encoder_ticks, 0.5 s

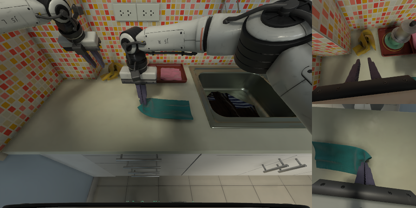R joints 106 -7 -113 60 -64 79 66, 501 58 46, -1 -3 -100, 7 100 -3, 2. L joints 109 40 -105 74 -90 71 38, 663 287 139, 43 2 -90, 5 -100 0, 30. Torso joints 361. Base. Head 0 49. Camera 148 0 428, 66 0 -75, 0 -100 0
3250,1967,768,2734,1315,2952,2796,2,3287,2501,849,2888,1019,2853,2477,30,361,0,0,2048,2048,2601

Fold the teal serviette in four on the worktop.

3244,1954,767,2720,1314,2951,2796,4,3287,2501,849,2888,1019,2852,2477,30,361,0,0,2048,2048,2601
